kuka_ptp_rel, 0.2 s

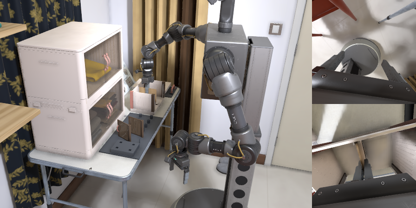R joints 81 52 -119 74 -54 4 -57, 507 -502 110, 0 0 -100, -14 -99 0, 4. L joints -29 9 -17 118 2 -88 58, 208 211 -10, 0 -1 -100, 65 -76 1, 110. Torso joints 799. Base. Camera 122 1481 1006, 14 -89 -44, -99 -17 2

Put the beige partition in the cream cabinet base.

R: PTP_REL {A1 0.40, A2 0.08, A3 0.04, A4 0.15, A5 -0.39, A6 0.04, A7 0.02}
R: GRIP(0.1)
L: PTP_REL {A1 -0.12, A2 -0.11, A3 0.20, A4 0.05, A5 -0.01, A6 0.08, A7 -0.21}
